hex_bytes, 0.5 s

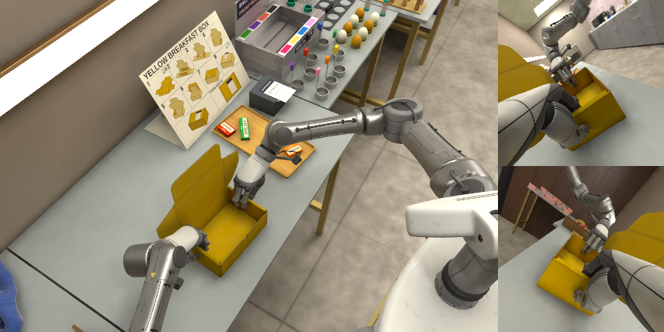R -6 1118 748, -18 96 -20, -64 -27 -72, 5, tips 18 44 131, 25 65 135, 7 66 136, -11 46 60. L -140 1116 577, 12 98 17, -58 20 -79, 5, tips 17 -42 132, 26 -62 135, 7 -63 134, -11 -47 61. Base. Camera 1969, 0 78 62, 100 0 0

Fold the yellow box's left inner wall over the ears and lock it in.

800800800800800800FFF8008008008008008008008008008008008007F97FF80D800800800FFF7F980D801800800800800800800800800800800800800
